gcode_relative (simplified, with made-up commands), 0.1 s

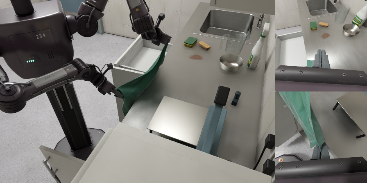R 225 310 994, 20 61 -77, 93 12 34, 2. L 88 632 1166, -39 70 -61, 90 43 -8, 0. Camera 1027 155 1788, -69 22 -69, 34 94 -4

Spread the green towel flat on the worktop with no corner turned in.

T1 G91 G1 X-1.1 Y-1.1 Z1.5 A0.0 B-0.2 C0.1 S0.2
T2 G91 G1 X-3.1 Y-2.3 Z2.7 A0.2 B0.3 C0.2 S0.1
